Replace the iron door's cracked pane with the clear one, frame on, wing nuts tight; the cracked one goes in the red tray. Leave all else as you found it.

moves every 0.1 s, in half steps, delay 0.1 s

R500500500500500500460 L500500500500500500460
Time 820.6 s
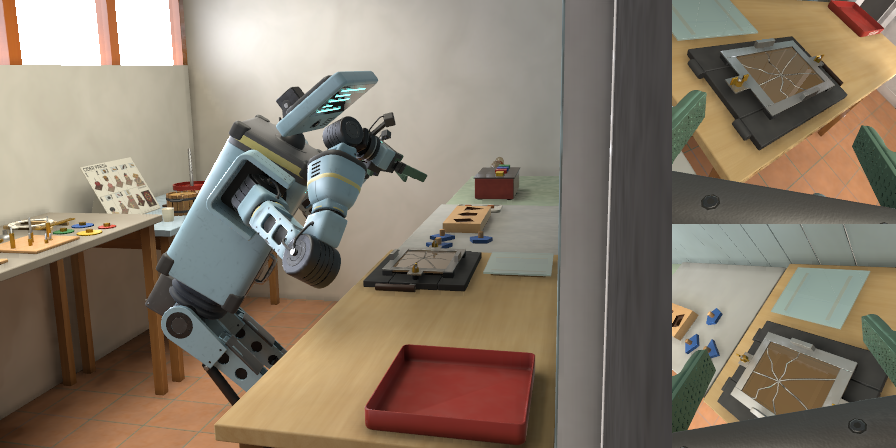C512 R545562705576544548538530412110e483600639 L539581827528535411411475462110e483622902

R503510514492494500460 L506506501510502498460
R505526536480484502460 L515516501525506495460
R510542557468472503465 L522526499539512492465
R513554573458464505500 L527532501549514490500
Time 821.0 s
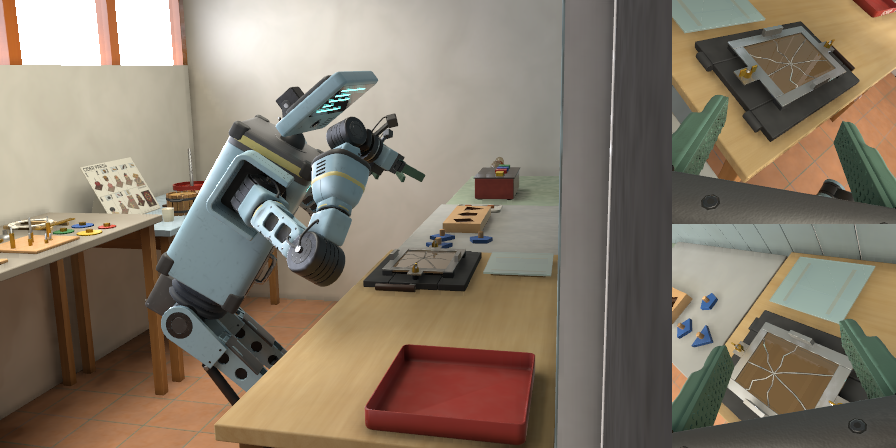C512 R546567712570552550548518414066e488599641 L542585827526549416408485463066e487614906

R515560581454460504500 L529534504555514489500e546422517
R515560581452460504500 L530532508554514487500e557440498
R513560581452460504500 L530530508554516487500
R513560581452460504500 L532530506555514489500
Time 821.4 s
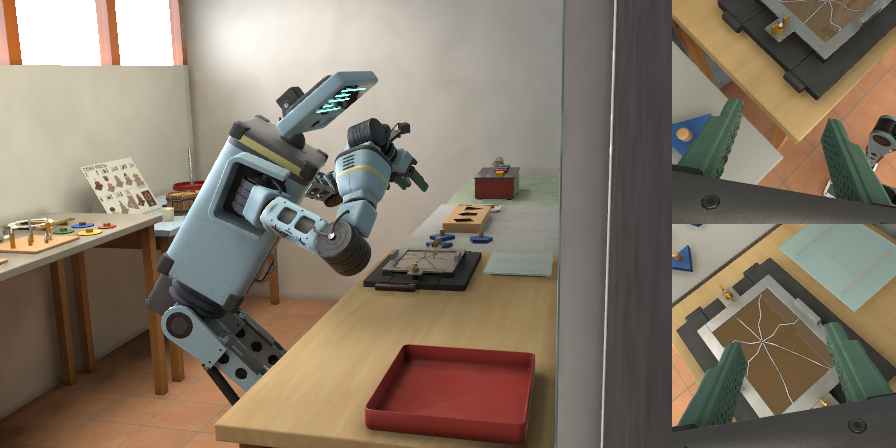C512 R550580730553572546572491431060e505595652 L548592828524576440404508473059e499601906

R514558579452460504500e564468564 L532530506555514489500
R514558579452460504500e558454561 L532528506554516487500e556460474
R514558577454460504500e552444561 L532526506554516487500e543444483
R514556577454460504500e548438565 L530526508555514489500e539440484
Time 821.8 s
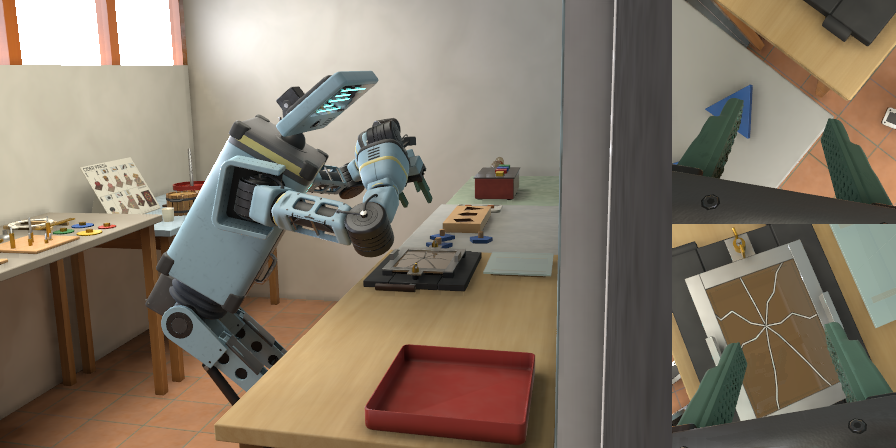C512 R553593747538587530589474462060e518586666 L556598829527592472404526491059e511592900

R514548567460464502500e541446567 L528522508549512490500e535450482
R511538551468472503500 L524518507539510492500e527462482
R507522531480484502500 L515510503525508495500e518480488
R503508514 Le507490494
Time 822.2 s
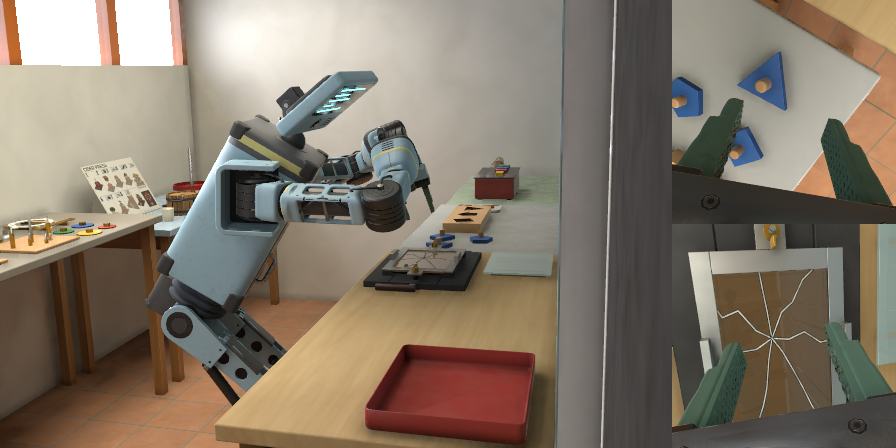C512 R555601759531594514595470489060e526578679 L561601830532595497406532507059e518583896

R500502502500498500500
hold
hold
hold
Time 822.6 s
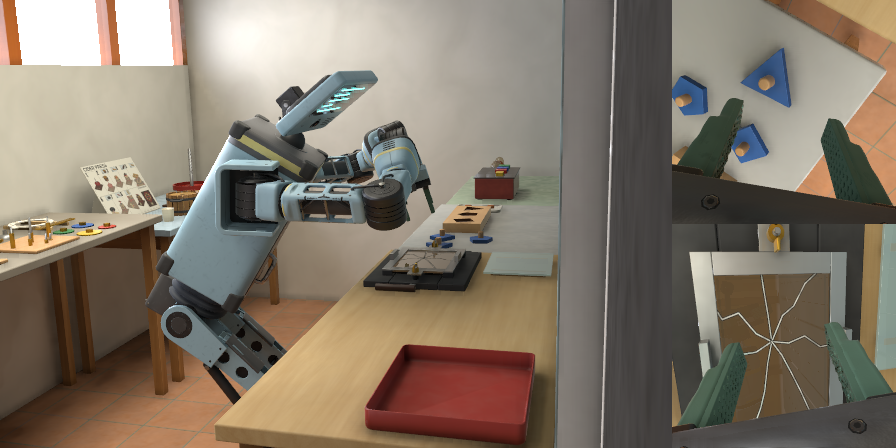C512 R555601759531594514595470490060e526578679 L561601830532595498406532508059e518583896

B500499499
B501495491
B501487479
B502479466
B502473457
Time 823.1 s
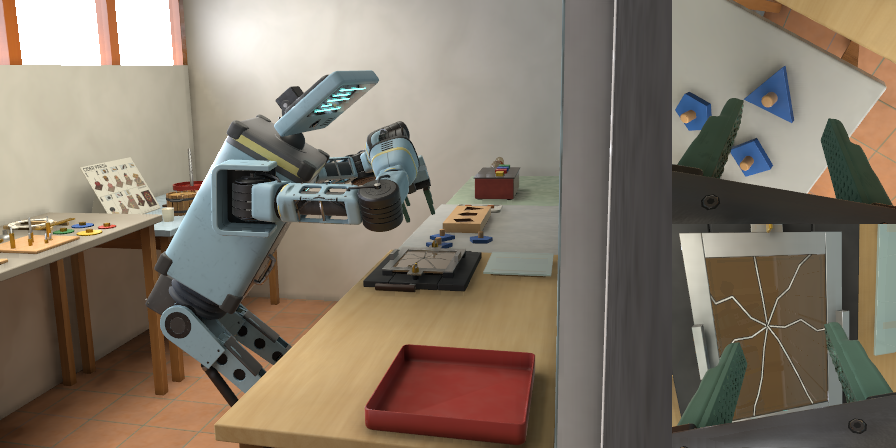C512 R554601747532594512594470485060e520578669 L564602818532595496406532513059e524583886

B502470453
B502471455
B502476460
B502483471
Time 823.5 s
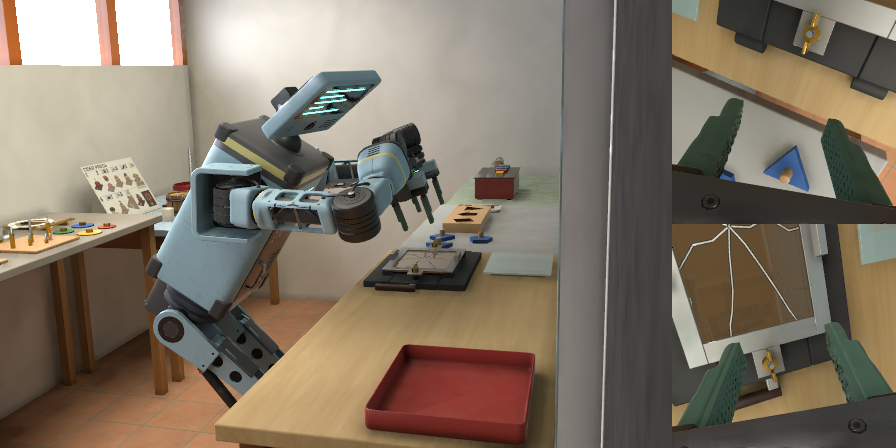C512 R549601719534594508591470472060e505578646 L568601787531595492409532526059e538583861

B501491485
hold
hold
hold
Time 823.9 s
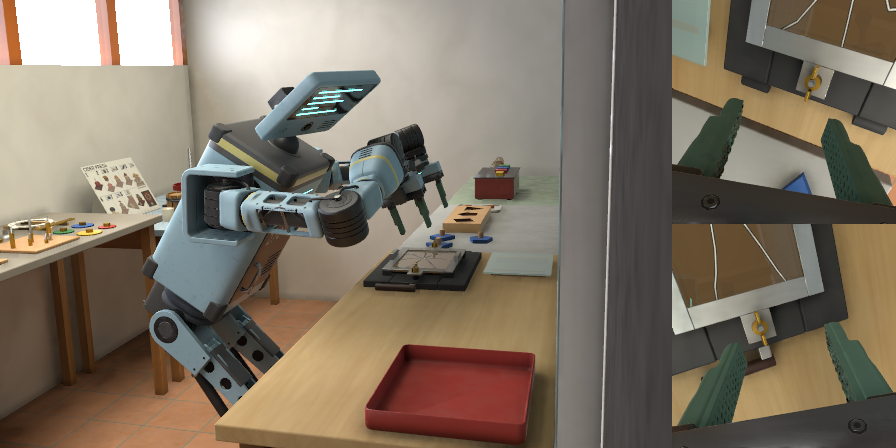C512 R547601714534594507590470470060e501578642 L568601782531595491410532528059e540583856

hold
hold
hold
hold
R498520498498500511470e502492502 L500520498502500512470e500496500
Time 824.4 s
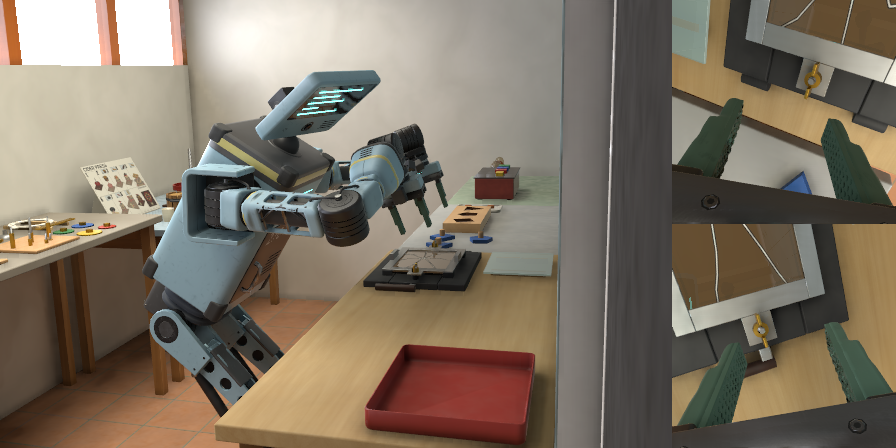C512 R547601714534594507590470470060e501578643 L568601782531595491410532528059e540583856

R497540496495500524500e506488507 L499540496506500521500e505492493
R499552496493500534500e509490514 L499554496508500529500e508490488
R497556496493500536500e512488520 L499558496509500533500e511488483
R497550496494502532500e512496518 L499550496508500531500e511490483
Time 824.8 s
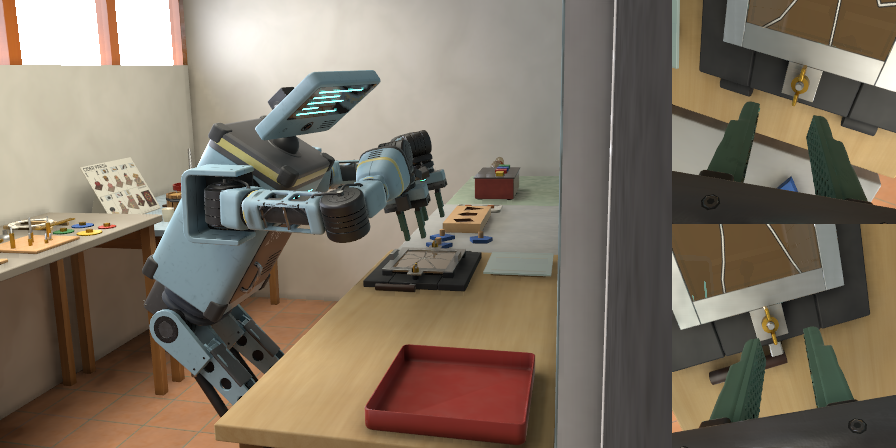C512 R547610713515599503595486470030e503576645 L568610781514599496406515529029e542581854

R497540496495502526500 L497538496507500523500e509498486
R497522496497500515500 L500520498502500512500
L500508498
hold
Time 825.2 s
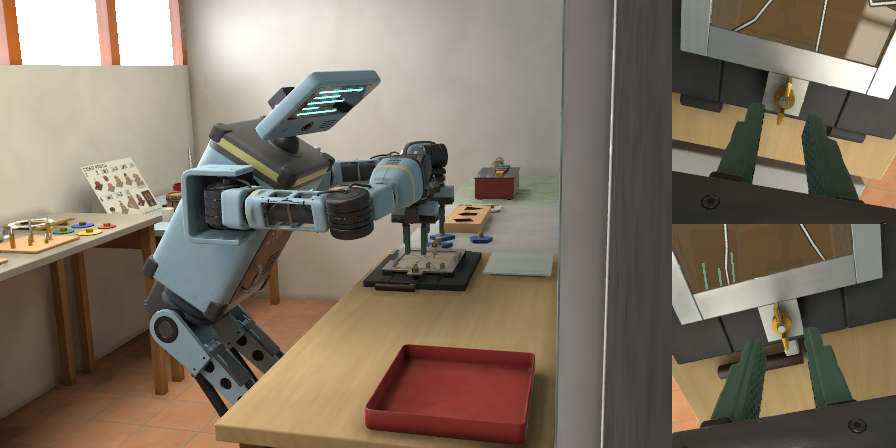C512 R546617712499600500595501470030e505577648 L568617781500600500404500530029e543581852

hold
R500522502500500498500 L500522498
R499544504 L500542498500500502500
R499548504 L500544498
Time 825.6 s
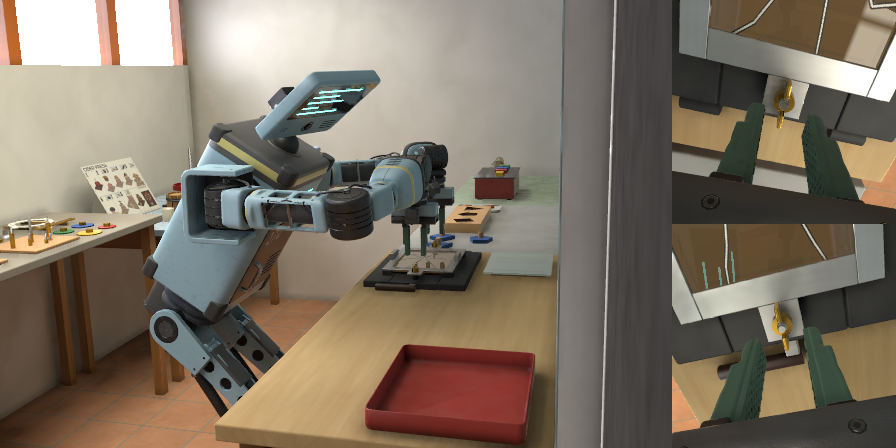C512 R546620713500600500595500470030e504579648 L567620780500600500404500530029e543583852

R500536500 L500534498
R500518500 L500518500
L500506502
R500500500
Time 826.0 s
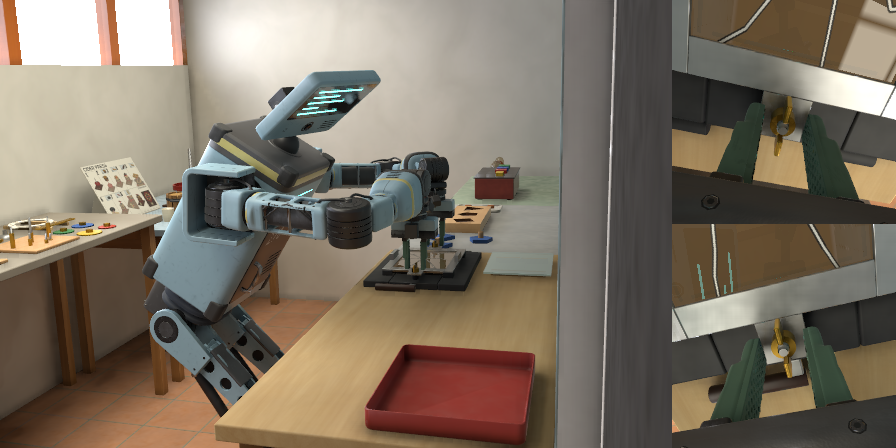C512 R546627713500600500595500470030e504582647 L568626780500600500404499530029e542585852

hold
R500500500500500500470 L500500498500502500470
hold
L500500500
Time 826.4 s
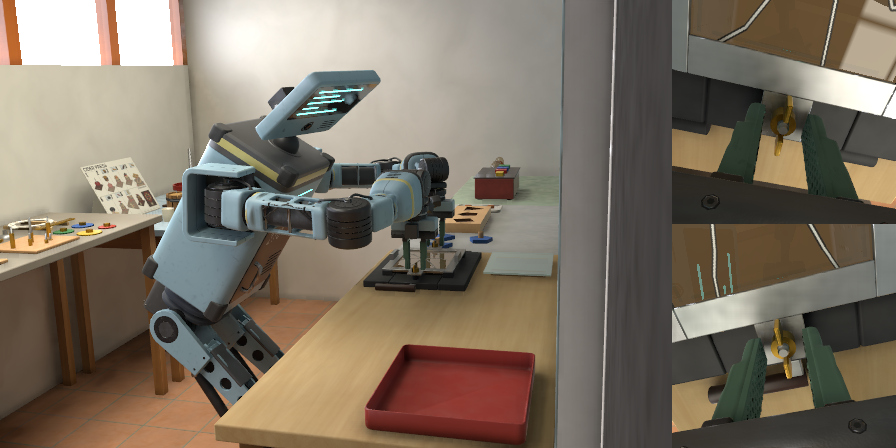C512 R546627713500600500595500470017e504582647 L568626780500600500405500530018e542585852

L498500500500500500500
R502500500500494500500 L498500500500492500500
R502500500500458498500 L498500500500456500500
R502500500500418498500 L498500500500418500500
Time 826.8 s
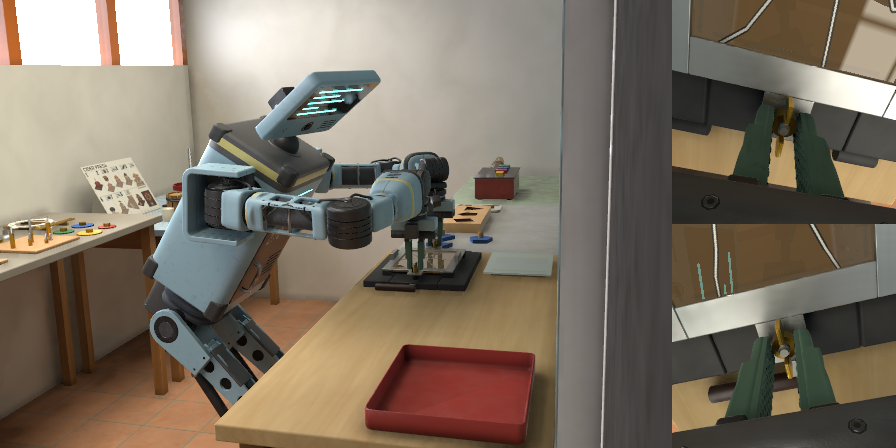C512 R546627713500600500597500475017e504582647 L568626780500600500403500524017e542585852

R502500500500398498500 L498500500500398500500
R502500500499394496500 L498500500500394500500e499494504
R502500500501394496500 L498500500500394500500
R502500500501394496500 L498500500500394500500
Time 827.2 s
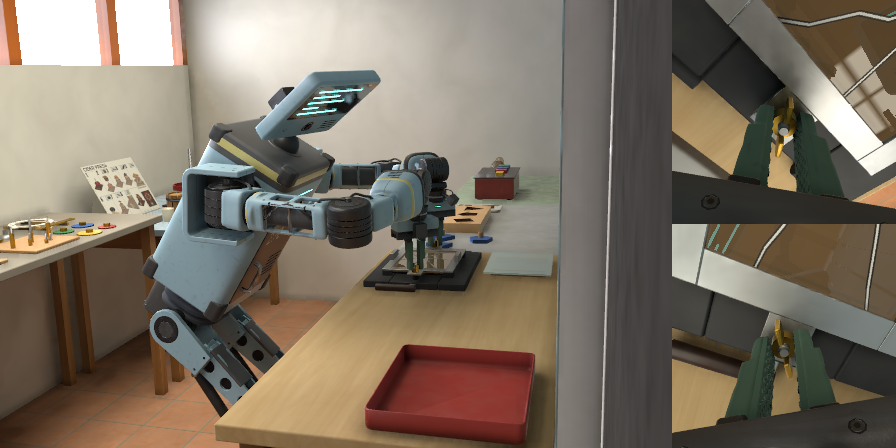C512 R546627713500600500588500547017e504582647 L568626780500600500412500453017e543585852

R502500500501394496500 L498500500500394500500
R502500502501402496500 L498500500500400500500
R502500502502438498500 L498500500500438500500
L498500500500476500500
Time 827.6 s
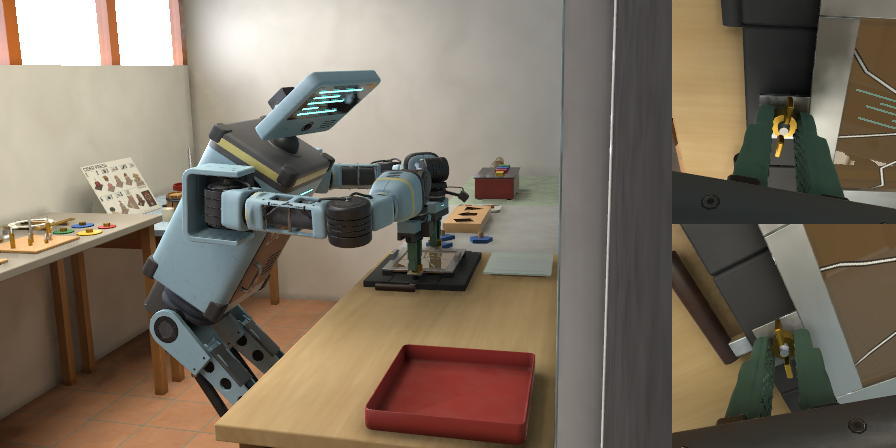C512 R546627713499600500535500594017e504581647 L568626780500600500466500406017e542586852

hold
hold
R500500500500500500500
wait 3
R500500500500500500523 L498500500500500500523
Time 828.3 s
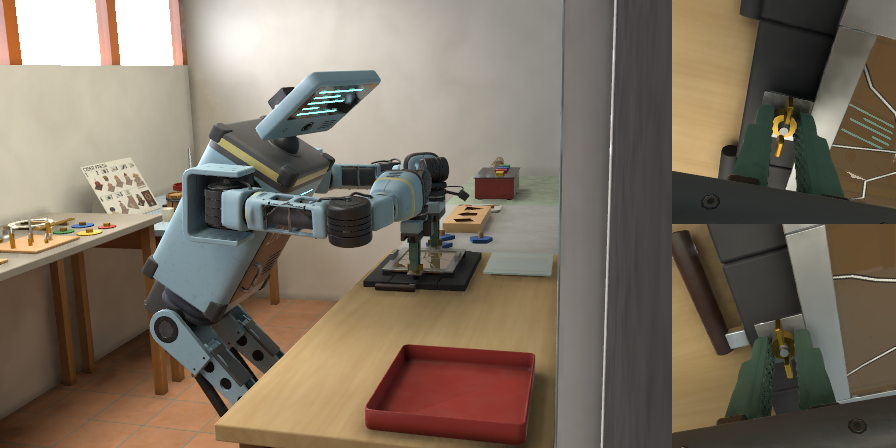C512 R546627713499600500531500595017e504581647 L568626780500600500470500405017e542586852

hold
hold
hold
L500500500
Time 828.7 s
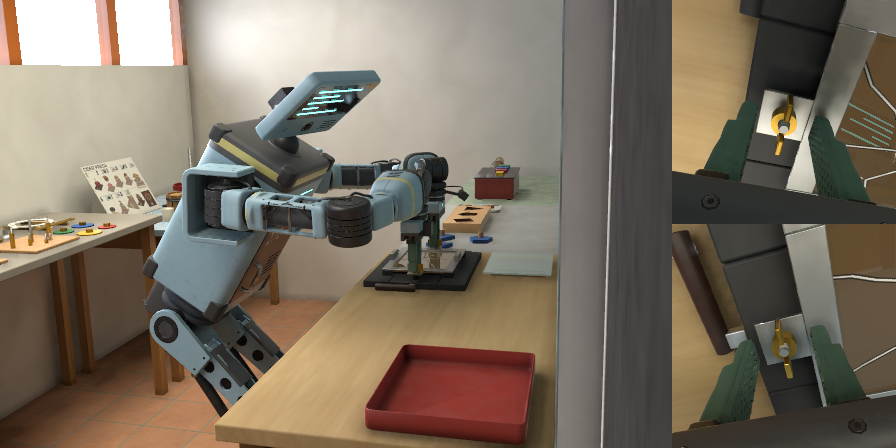C512 R546627713499600500531500595040e504581647 L567626780500600500470500405040e542586852

R499498494 L499496494
R498494488502500498500 L496494489
R483494495502504498500 L480494494500506500500
R463496508500510500500 L462496506500510500500
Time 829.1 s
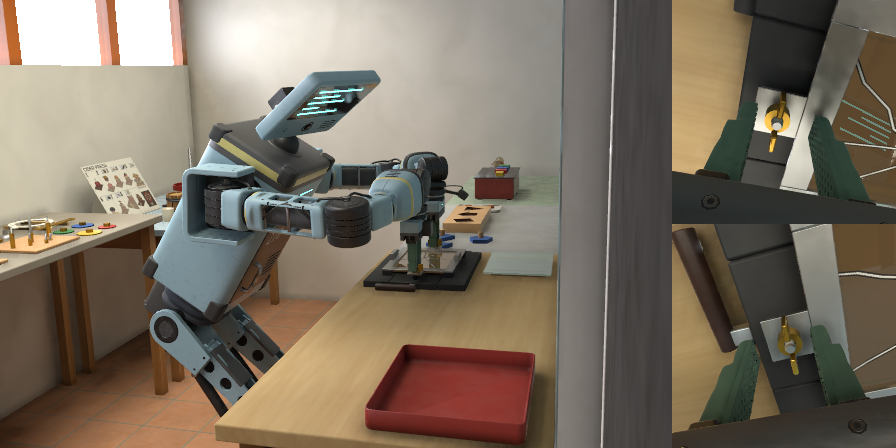C512 R544626711500600501532499595040e503581645 L566625779500600500469500405040e543586851

R457498489500514500500 L459498488498512500500
R466500456500514500500 L466500456498514500500
R493502448500514502500 L493500448500516500500
R523500463500514502500 L523500463500514500500
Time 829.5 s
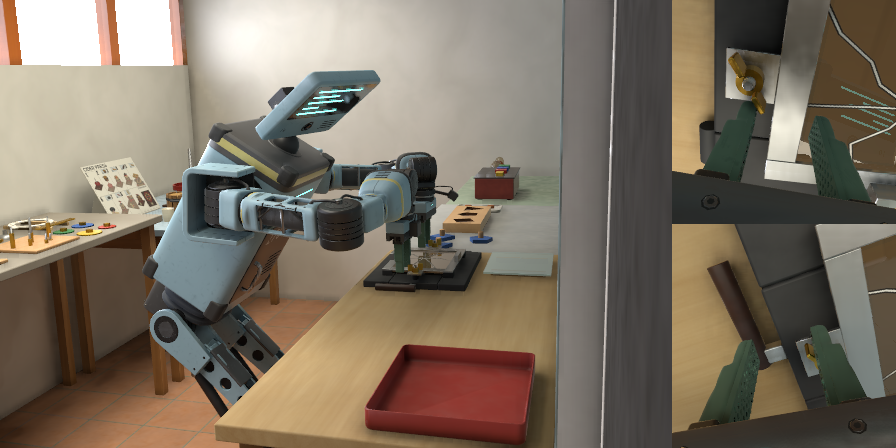C512 R538626706500600501541499591040e498582639 L559625773500600500459500409040e545587847

R540500477500514500500 L540500477500514500500
R543500483498514500500 L543500483500514500500
R542500507500514500500 L542500507500514500500
R537500541500514500500 L536500544500514500500
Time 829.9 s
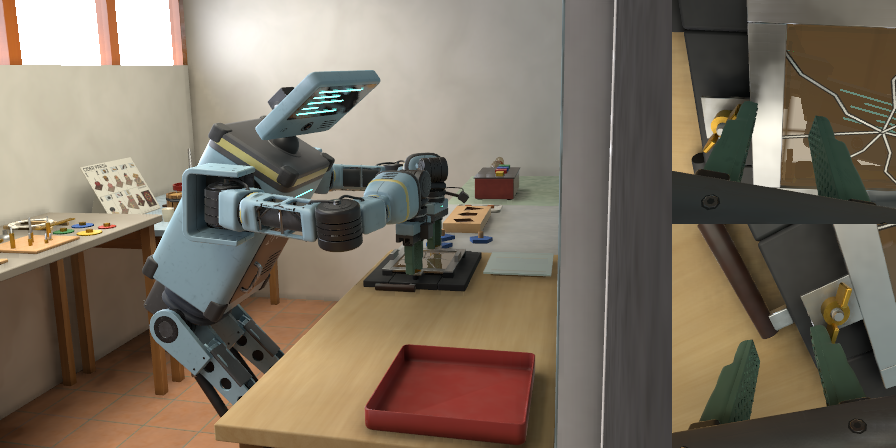C512 R546626703500600501550500586039e500581641 L568625770499600500450500414039e547586843

R511498553500514498500 L509500555500514498500
R478498543500514498500 L480500543500514498500
R460500533500514500500 L459500531500514500500
R455500530500514500500 L453500528500514502500
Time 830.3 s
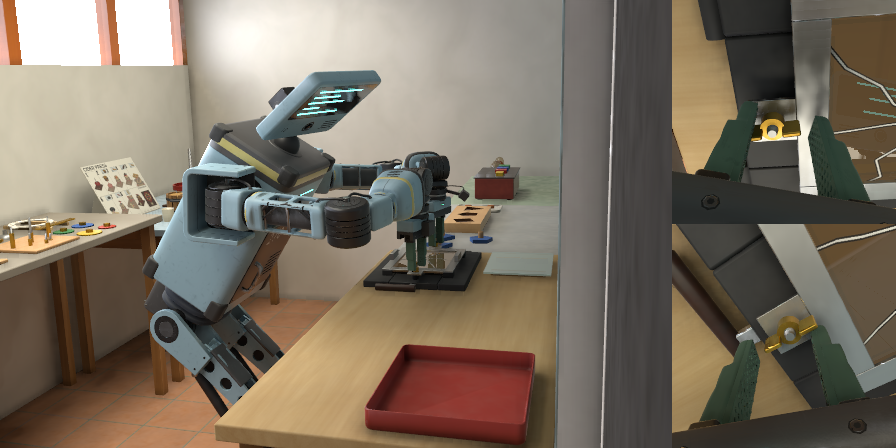C512 R544625712500600500560500580040e503581646 L566625779500600500441500419040e543586852

R452500506500514500500 L452500504500514502500
R453500469500514502500 L455498469500514500500e512498479
R478500454502514502500 L480498451502514500500e522496467
R511500457500514500500 L509498457500514500500
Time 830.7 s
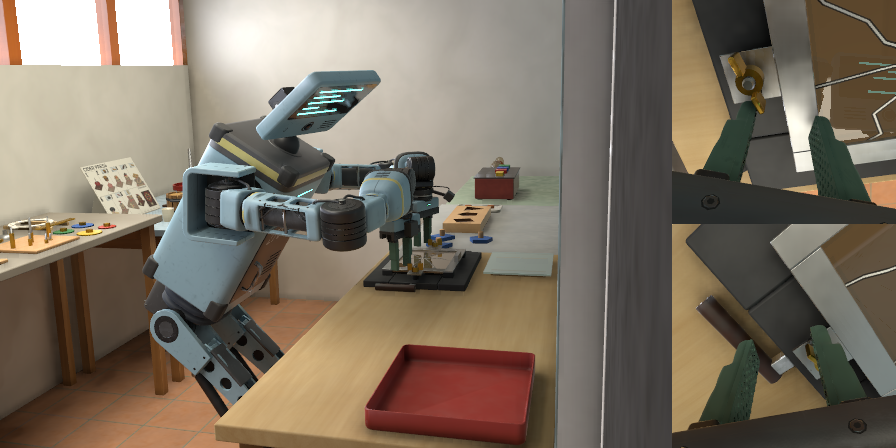C512 R536625709501600501568499574040e499582640 L558625776500600500433500426040e543586850

R531500465500514500500 L530500465500512500500
R536500468500514500500 L537502470500512500500
R541500491500514500500 L543500493500514500500
R547500527500514500500 L547498529500514500500
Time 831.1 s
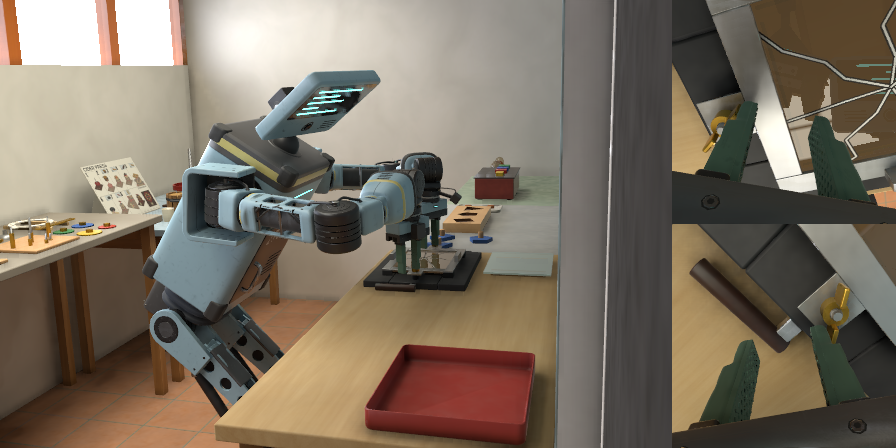C512 R543625703500600501575499566039e499582639 L565625770500600501426500433039e547586844

R527498550498512500500 L525498550498514500500
R494498548500512500500 L494500548500514498500
R472500543500514500500 L472500543500514498500
R466500542500514500500 L465500540500514500500
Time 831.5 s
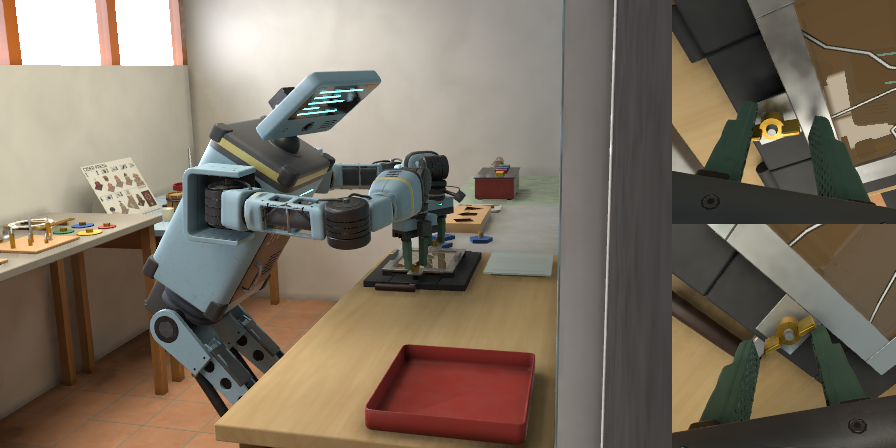C512 R544625712500600500581500558040e504582646 L566625779500600500419500441040e542585852

R455500520500514500500 L455500518500514502500
R446500485500514500500 L446500485500514502500
R465500460500514502500 L464500463502514500500
R497500456500512502500e479494470 L495498456502514500500
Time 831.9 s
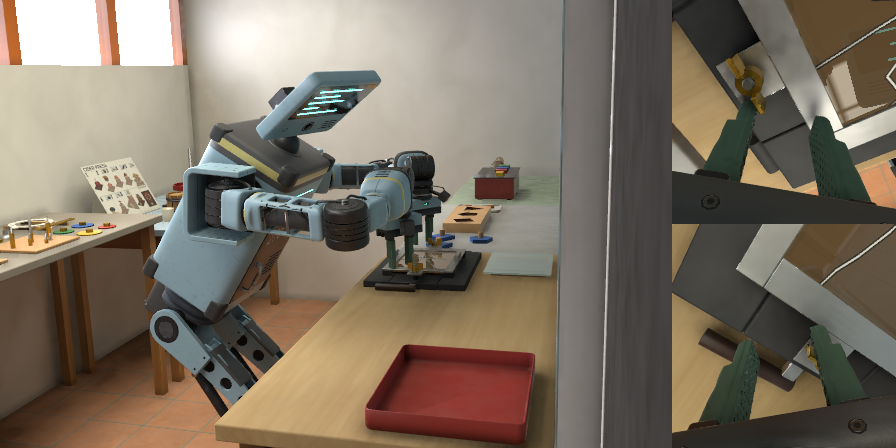C512 R535625712501600500587499549040e501583642 L557625779500600500413500450040e542586853

R518500459500514500500 L518498457500514500500
R524500460500514500500 L526500460498514500500
R539500480500514500500 L539500482500514500500
R553500511500514500500 L554500513500514500500
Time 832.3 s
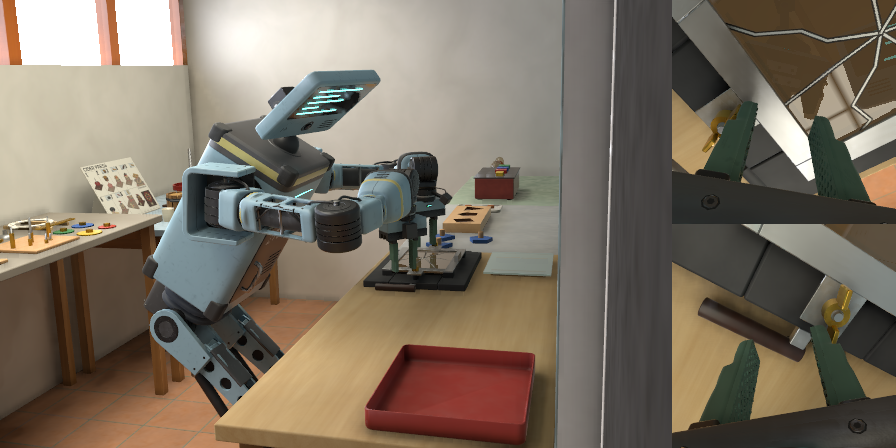C512 R540625704500600501592499540039e499582639 L562624772500600500408500460039e546586846

R538498537500514500500 L538500537500512500500
R508500547500514500500 L508500547500512500500
R488500550500514500500 L486500550500514498500
R482498551500512500500 L482500551500514500500
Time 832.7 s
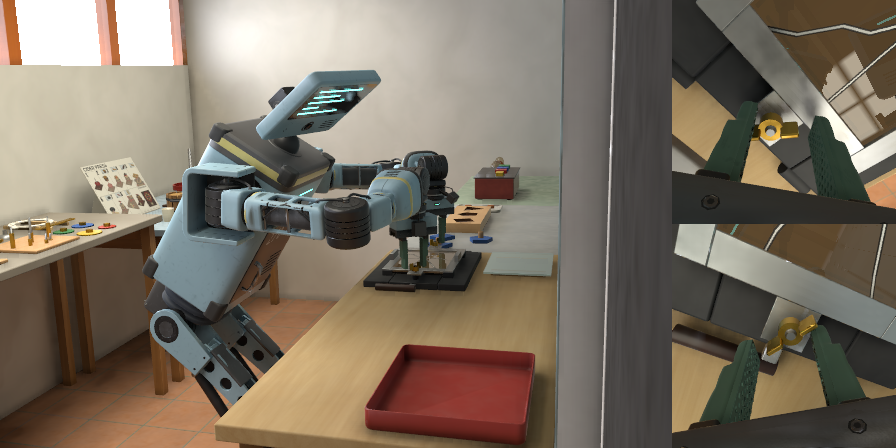C512 R544625713500600500595500530040e504582647 L566624780500600500405500469040e542586852

R481498537500512500500 L479500535500514500500
R480500510500514500500 L480500510500514500500
R492502493 L493500495
R512500489 L512500489e508494490
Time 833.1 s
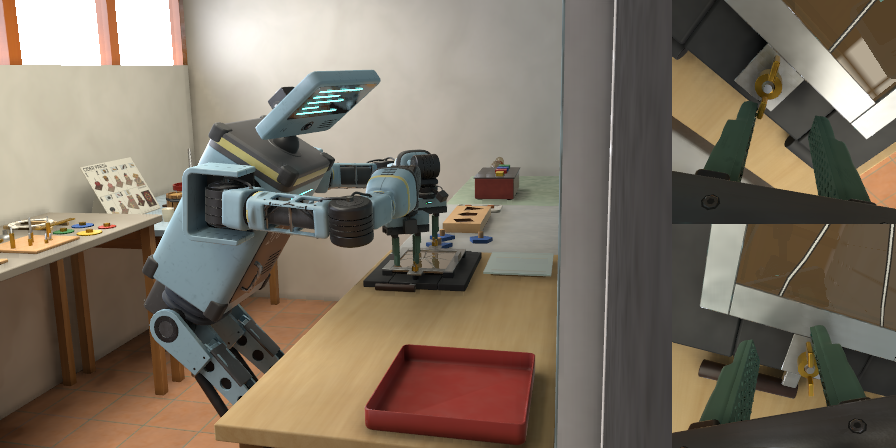C512 R541625717501600500598499522040e505582649 L562624784500600500403500478040e539585857

R525502484 L525502484500502500500
R530506475 L530506477
R522506479 L521506481
hold
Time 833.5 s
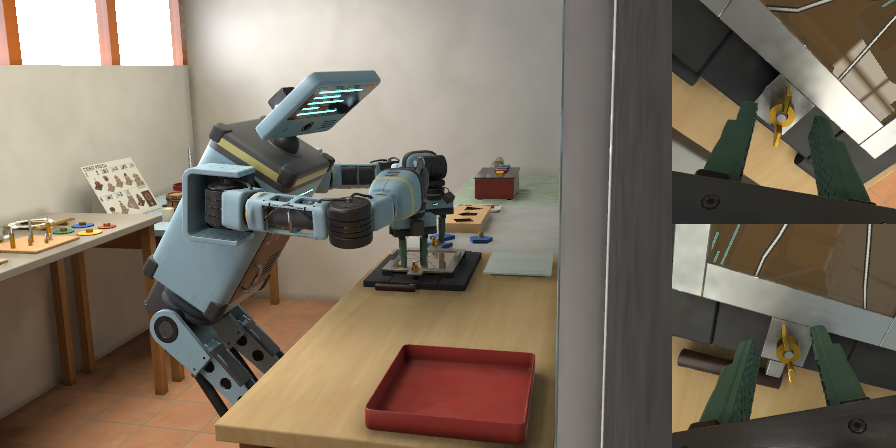C512 R546626713500600500598500522040e504582648 L567625780500600500402500479040e542585852

R500500500 L500500500
hold
R500500500500502500460 L500500500500500500460
hold
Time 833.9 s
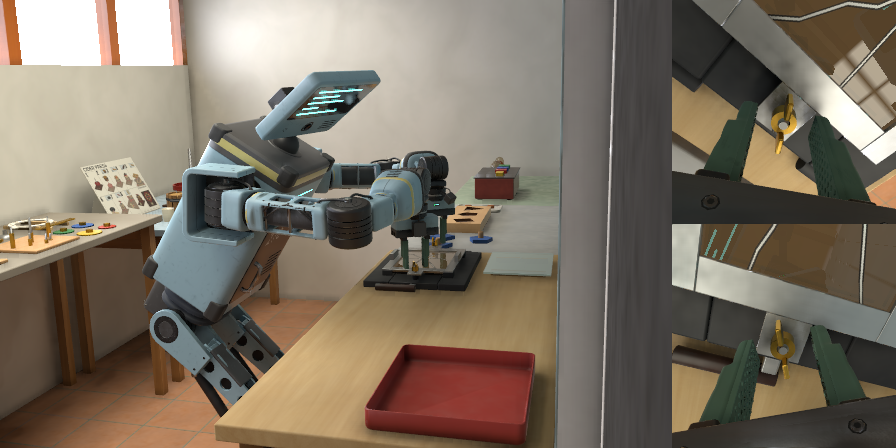C512 R546626713500600500598500522033e504582648 L567625780500600500402500479039e542585852

hold
L500500500
hold
hold
R500500500500496498500 L500500500500496500500
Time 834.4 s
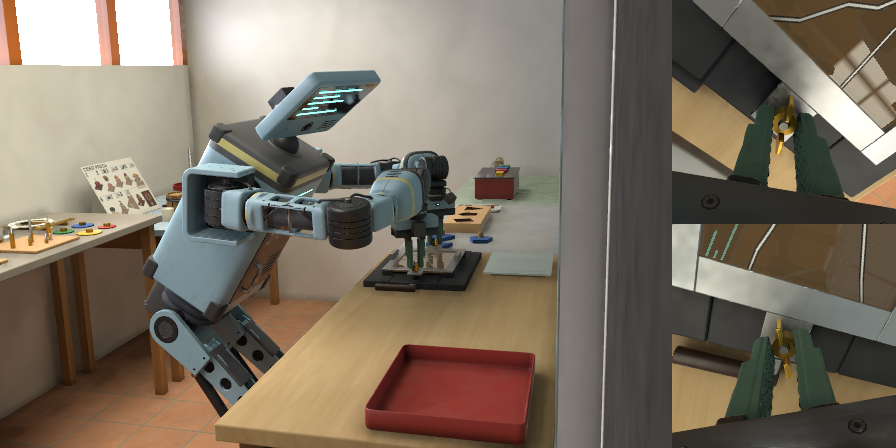C512 R546626713500600500598500521017e504582648 L568625780500600500402500479017e542585852

R500500500500468498500 L500500500500468500500
R500500500500434500500 L500500500500434500500
R500498500500432500500 L500498500500432500500
R502496502500448498500 L500496500500448500500
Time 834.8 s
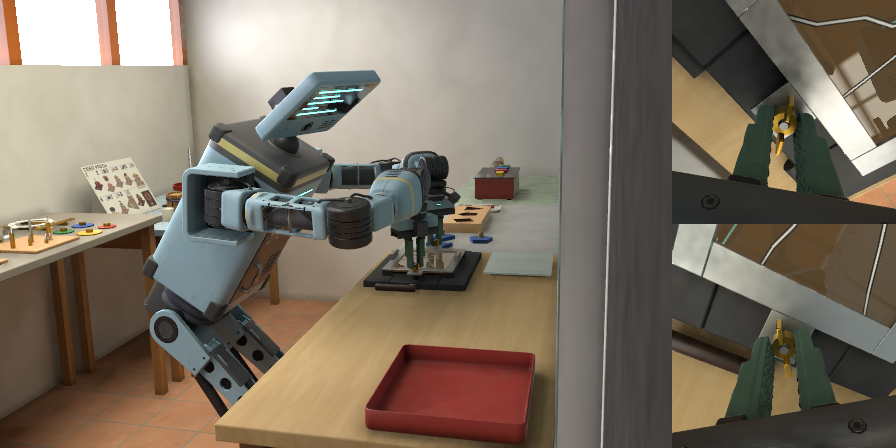C512 R546626713500600500586500550017e504582648 L567625780500600500414500449017e542586852

R502494502502460498500 L500494500500460500500
R502494502502464500500 L500494500500464500500
R502494500500476500500 L500496500500476500500
hold
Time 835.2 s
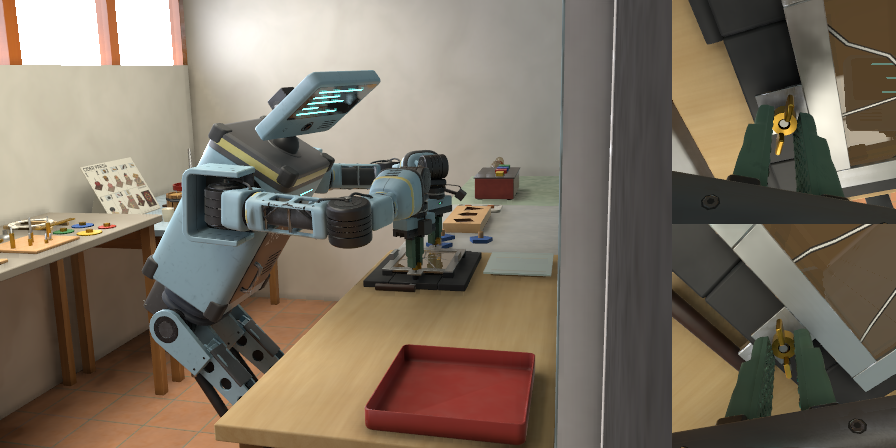C512 R546625713500600500568500574017e504581648 L567624780500600500433500426017e543586852

hold
L500500500500500500500
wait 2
R502482502 L502484500
R502462502 L504464499500502500500e505478495
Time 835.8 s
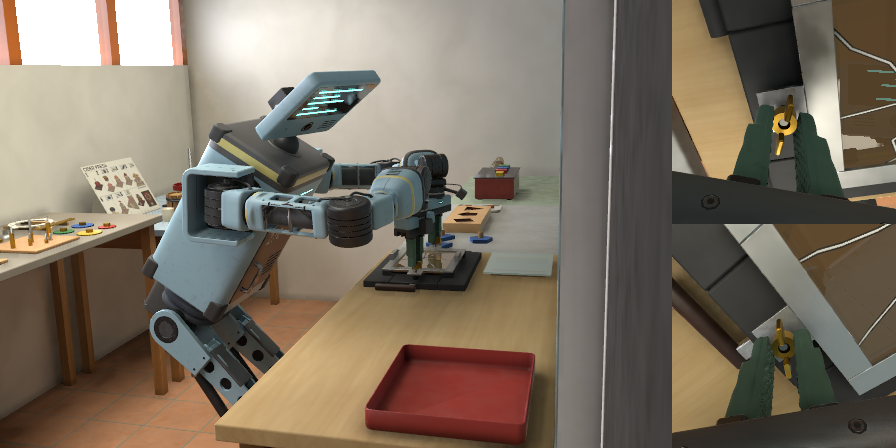C512 R546624713500600500566500575017e505581648 L567624780500600500434500425017e543585851

R517466494502520498500 L518466496500520500500
R534486487500542500500 L533486493500542500500
R545500482500554500500 L545504491500554500500
R547506482500558500500 L549508490500558500500
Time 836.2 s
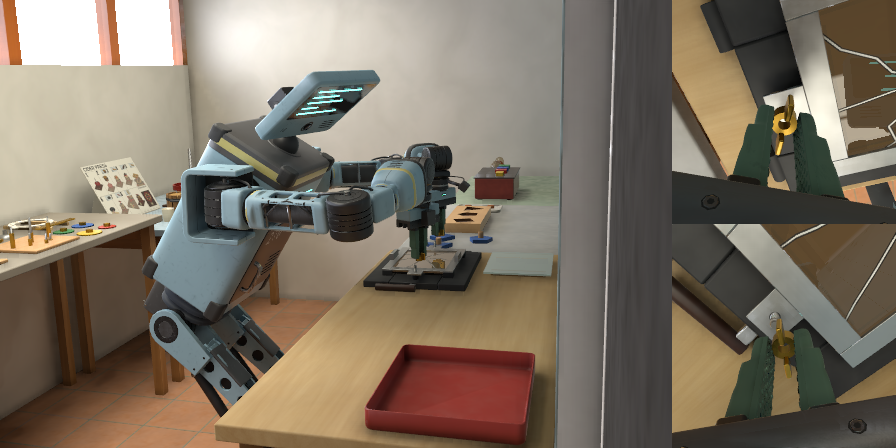C512 R551619711500600500580500560017e506578649 L572618779500600500420500440017e545583848

R547510480500560500500 L549510490500558500500
R547510482500558500500 L549510490500560498500
R549510482500558500500 L549510490500560498500
R549510480500558500500 L549510490500560498500
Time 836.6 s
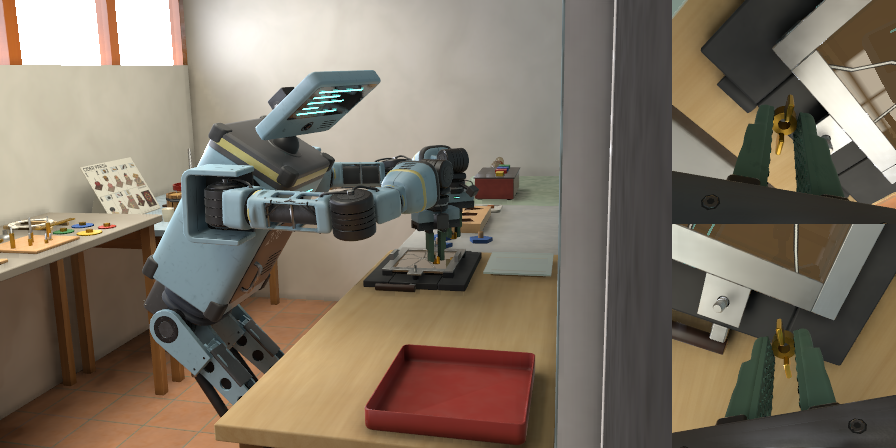C512 R561621707500600500598500520017e507578652 L583621776499600500402499481017e547583842

R547512480500558500500 L549510490502560500500
R545514482500556500500 L547512490502556500500
R534526487500542500500 L535526493500542498500
R519542492500524500500 L520540496500526498500
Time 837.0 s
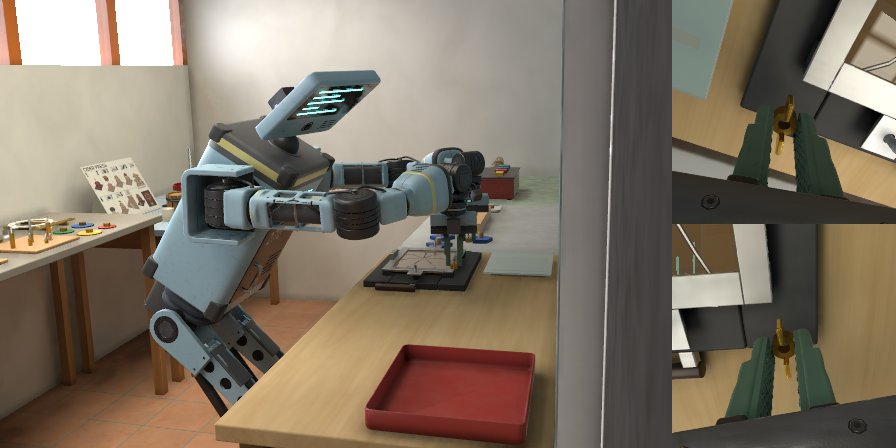C512 R571624703500600500597500478017e509579657 L593623774499600500403499522017e550584836

R508542498500510498500 L508542500500512500500
R502532500 L502532500
R500516500500500500500 L498518500
hold
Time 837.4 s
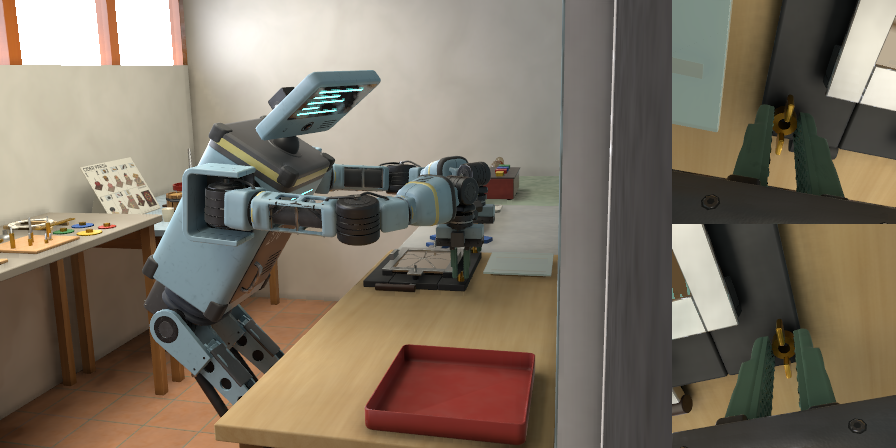C512 R573631702501600500596499470017e509583657 L595631774500600500405500530017e549586836

hold
hold
R502500500500500500500 L502500500500500500500
hold
hold
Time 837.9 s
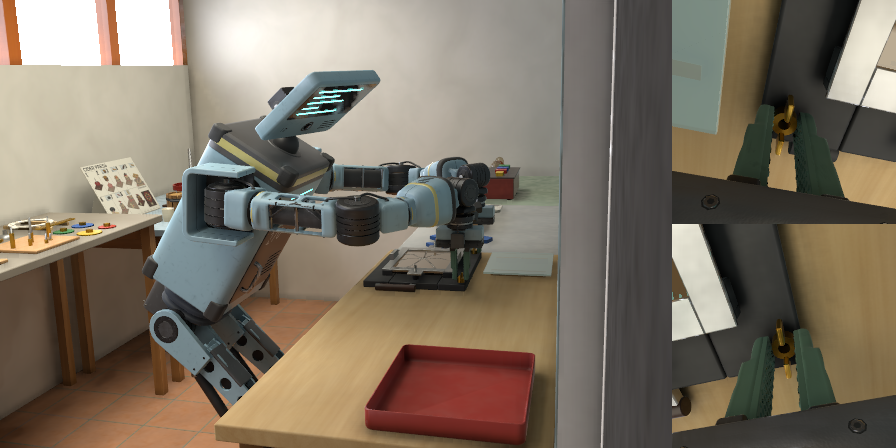C512 R573631702501600500595499470017e509583657 L595631774500600500405500530017e549586836

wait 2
R498500500500500500511 L498500500500500500511
hold
R500500500 L500500500
hold
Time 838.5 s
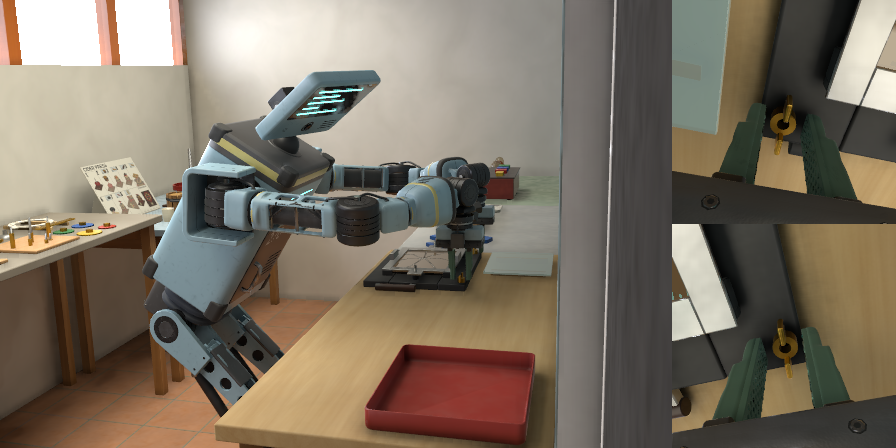C512 R573631702501600500595499470028e509583657 L595631774500600500405500530028e549586836

R500490500 L500490500
R498470500 L500470500
R490454502502498500500 L492454500498500500500
R477450509508498498500 L476450503493500504500
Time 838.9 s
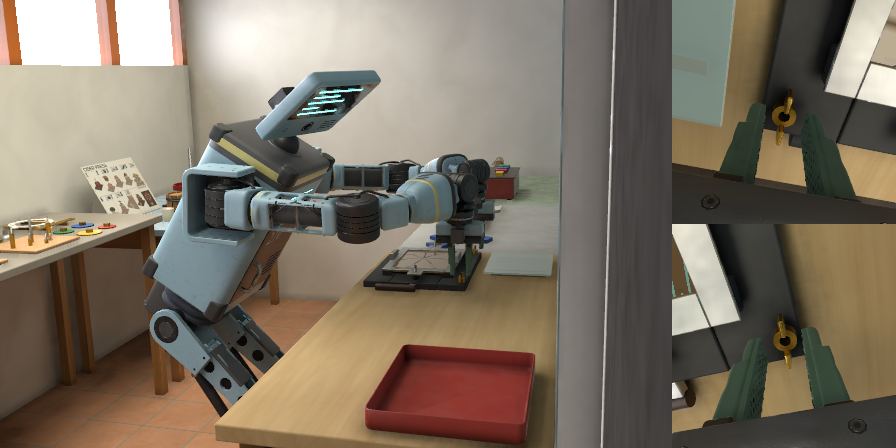C512 R572626703501600500596499471028e509580656 L594625774500600499405500531028e550584836

R459460517516500497520 L455460509485500505520
R436480526523500495500 L431482512477500507500
R421496531529500494500 L415498516471500510500
R417502532531500492500 L413502516469500510500
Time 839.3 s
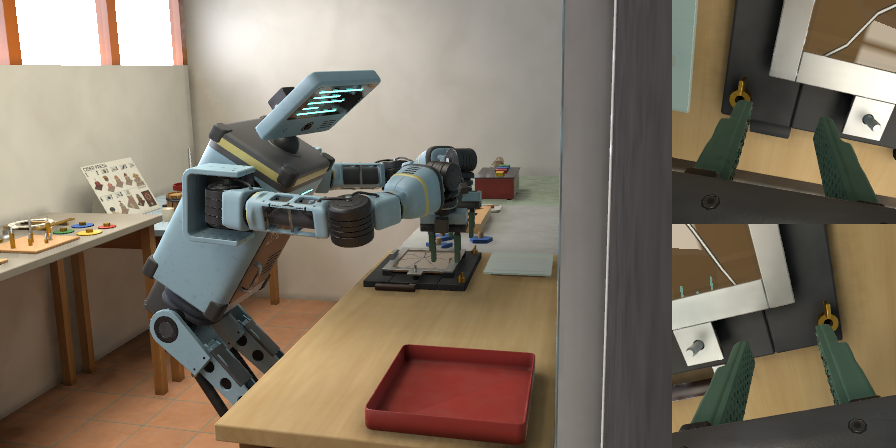C512 R560621708505599516596500471048e503583645 L581620777495599484405500531048e544586849

R426502528527500492500 L421500514471500510500
R444500524522500496500 L439500511477500509500
R464500516514500499500 L460502506487500505500
R485502505 L482502502495500503500
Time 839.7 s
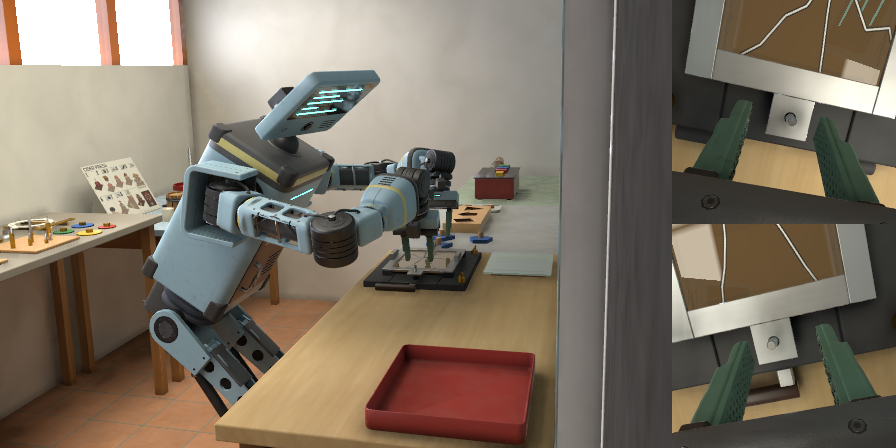C512 R547621713510594532596500470048e495589636 L568620779490594468405500530048e535588862

hold
hold
R500500500
R498510502 L502508500
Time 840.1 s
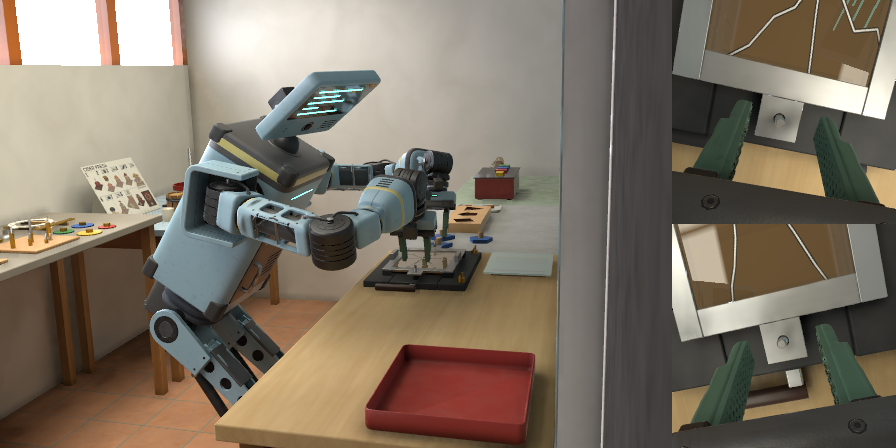C512 R547621713509594532596500471048e495590636 L567620779489594468405500530048e535588862

R497528505502500500500 L502524502
R497540505 L502534502
R498538500 L500532500
R500526500500500498500 L500522500
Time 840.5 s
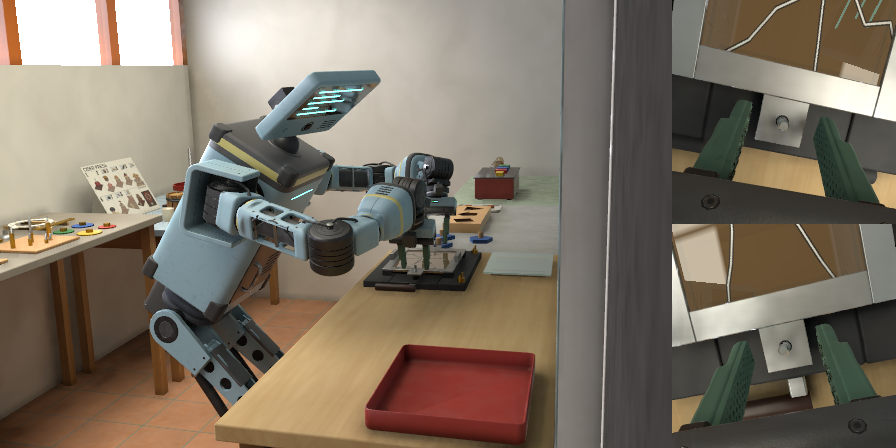C512 R546628714510594533596501471048e494594636 L567626779489594468405500530048e534590862

hold
hold
hold
R500500500500500500460 L500500500500500500460
R500500500500500500460 L498500500500500500460
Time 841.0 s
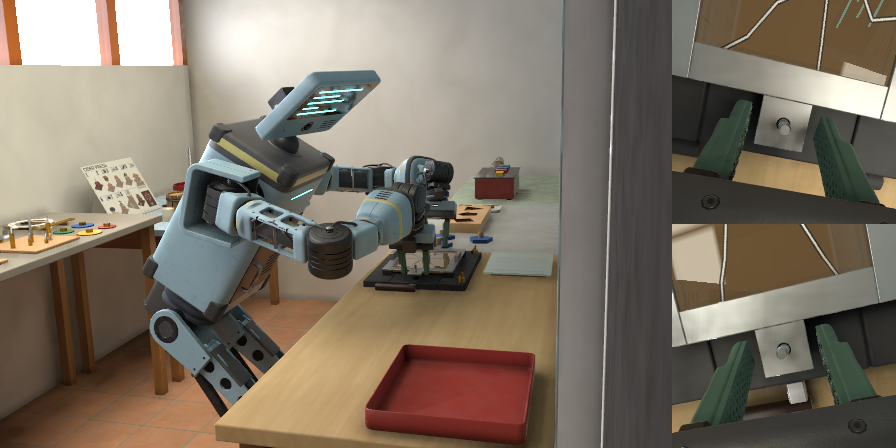C512 R546629714510594533596500471048e493594635 L567627779489594468405500530048e534590862

R500500500500500500460 L498500500500500500460
R500500500500500500490 L500500500500502500490
R500494500500500500490 L500494500500502500490
R500482500500500500490 L500482500500502500490
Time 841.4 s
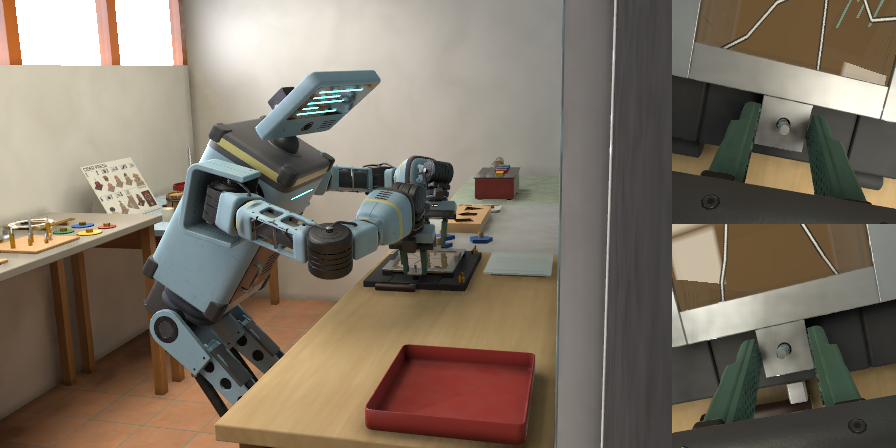C512 R546629714510594533596500471036e493594635 L567627779489594468405500530036e534590863

R500470500 L500470500
R500466500 L500468500
R500464500 L500464500
R500462500 L500460500e504482499
